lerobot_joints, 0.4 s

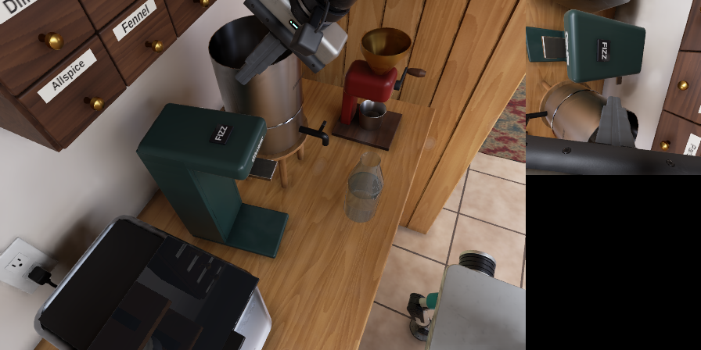R joints 18 26 16 73 -3 40 -96, 738 -55 411, 67 3 -74, 74 2 67, 0. Torso joints 287. Camera 467 317 759, 35 -47 -81, -88 -46 -12
{"j1.pos": 17.5, "j2.pos": 26.2, "j3.pos": 16.4, "j4.pos": 72.6, "j5.pos": -3.0, "j6.pos": 40.3, "j7.pos": -96.0, "grip.pos": 0, "t1.pos": 287.3}

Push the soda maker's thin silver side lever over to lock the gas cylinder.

{"j1.pos": 14.7, "j2.pos": 33.2, "j3.pos": 15.5, "j4.pos": 65.3, "j5.pos": -4.9, "j6.pos": 40.6, "j7.pos": -94.9, "grip.pos": 0, "t1.pos": 287.3}
